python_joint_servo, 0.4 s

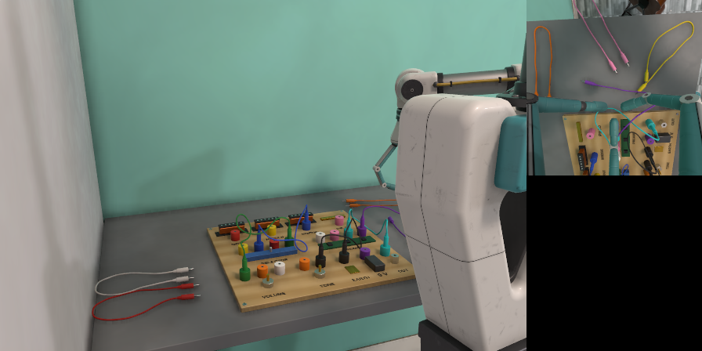R joints 108 66 -108 114 93 -84 -93, 529 -360 109, 0 -1 -100, -76 65 0, 25, tips 0 -19 167, 16 9 168, -16 9 168. Torso joints 335. Base. Camera -262 416 516, 86 -40 -31, -43 -90 -1
arm.servo_j([1.882, 1.159, -1.889, 1.995, 1.627, -1.467, -1.616])
arm.gripper.move(0.025)
arm.move_thumb(0.000, -0.019, 0.167)
arm.move_index(0.016, 0.009, 0.168)
arm.move_middle(-0.016, 0.009, 0.168)
torso.move(0.335)
base.move(0.000, 0.000, 0.000)

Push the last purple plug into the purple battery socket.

arm.servo_j([1.881, 1.113, -1.907, 1.876, 1.640, -1.442, -1.119])
arm.move_index(0.017, 0.009, 0.167)
arm.move_middle(-0.017, 0.010, 0.167)
